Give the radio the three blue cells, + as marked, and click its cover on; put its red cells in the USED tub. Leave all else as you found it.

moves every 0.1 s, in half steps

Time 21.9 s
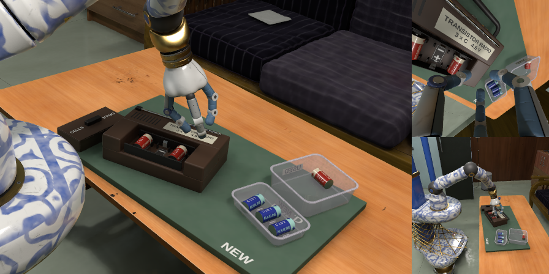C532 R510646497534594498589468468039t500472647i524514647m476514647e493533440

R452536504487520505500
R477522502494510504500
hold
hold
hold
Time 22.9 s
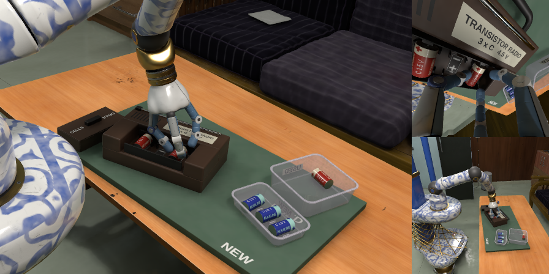C532 R501659497530595486586467461039t500472647i524514647m476514647e492543448

R500522500500500500500
Re504512500
R501504498
hold
R500500500
Ri498498500m501498500
Ri496497500m503497500
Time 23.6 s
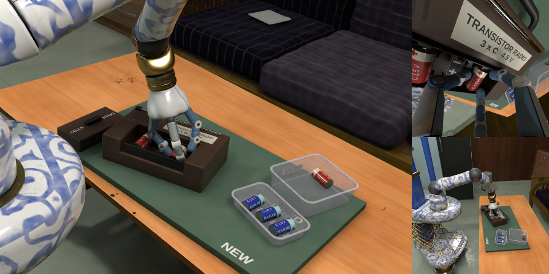C532 R501662497530595486586467461038t500472647i523513647m477513646e493545449

R503500499i496497500
Ri496497500m504498500
Ri496497500m504498500
Ri495497500m504498500
R500502500i495498500m504498500
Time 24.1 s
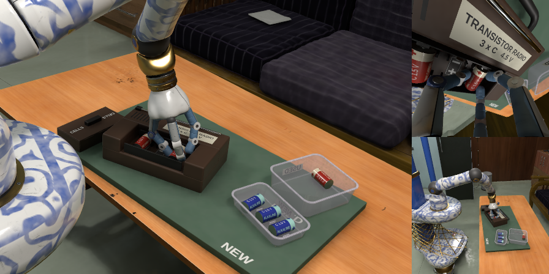C532 R502662497530595486586467461029t500471647i517510647m483510646e493545448

Ri495497500m504498500
Ri495497499m504497500
R500502500i495496500m504497500
Ri495496500m505497500
Ri495495499m505496499
